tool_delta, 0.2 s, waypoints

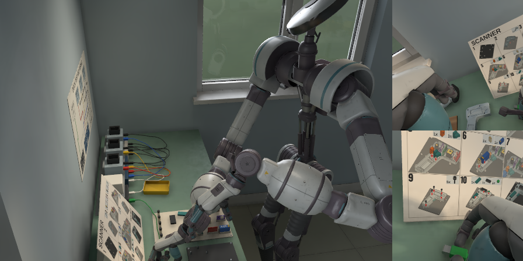R -118 1192 1003, -5 94 -35, -96 5 28, 5, tips 27 39 133, 30 73 136, 9 55 79. L 54 858 911, 0 100 0, 89 0 46, 119, tips 21 14 152, 30 -130 154, 6 -130 154. Base. Camera 1911, 0 49 87, 100 -1 0

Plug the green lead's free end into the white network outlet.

R500500500500500500505t500495500i500506499m500500502 L500500500t500500500m500500500
